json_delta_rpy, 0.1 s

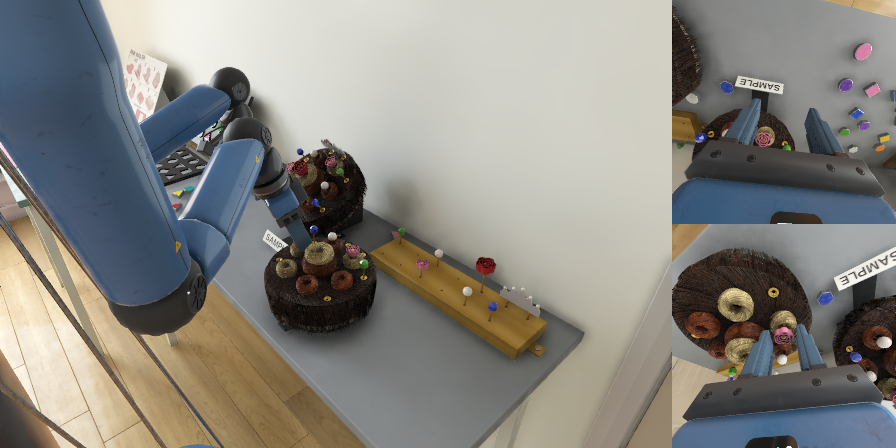R 421 27 129, 33 -9 -94, 25 97 0, 35. L 428 236 147, 7 0 -100, -5 100 0, 63. Camera 59 -595 620, 49 68 -54, 80 -59 -2

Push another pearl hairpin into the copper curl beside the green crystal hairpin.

{"right": {"position": {"x": 0.5, "y": -0.9, "z": 8.5}}}
